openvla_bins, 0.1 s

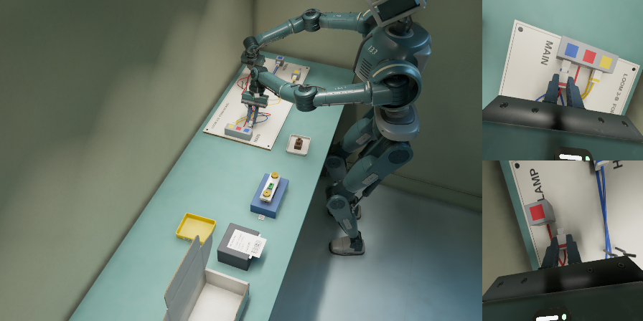R 69 -456 2183, 11 39 91, 92 30 -24, 15. L 46 -178 1891, -15 89 42, -96 -24 17, 15. Base. Camera 2106, 0 -69 -72

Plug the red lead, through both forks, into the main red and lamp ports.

124 125 130 126 125 123 0 122 130 132 131 135 132 0 128 128 128
